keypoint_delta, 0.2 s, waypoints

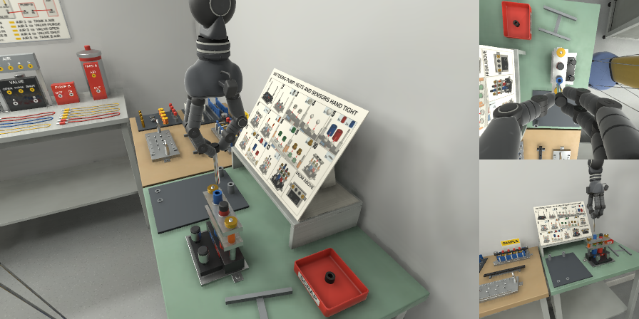R -57 283 523, -4 100 0, -92 -4 -39, 9, tips 0 -17 176, 15 15 178, -15 14 178. Camera 1435, -1 53 85, 100 2 0

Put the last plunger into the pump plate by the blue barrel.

R501509497492499493509500501t500509497i500494498m500493498
